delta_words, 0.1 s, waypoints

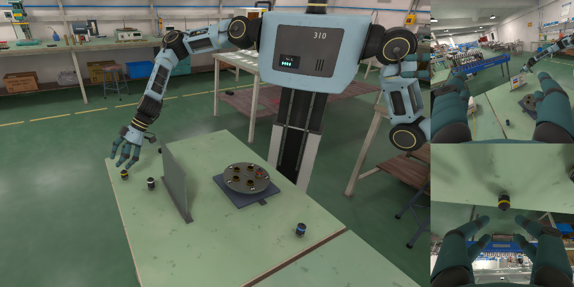R -330 514 729, -47 80 -38, 62 0 -78, 40, tips 18 -28 131, 19 28 131, -19 28 131, -19 -28 131. L 451 119 514, -100 7 -2, -1 16 99, 112, tips 19 66 131, 19 -66 131, -19 -66 131, -19 66 131. Base. Camera 596, 1 51 86, 100 -2 0

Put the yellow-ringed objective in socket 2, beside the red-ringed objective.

R right 1 tipaway 1 open 1i500500500m500500500r500501500 L right 0 tipaway 0 B500500500
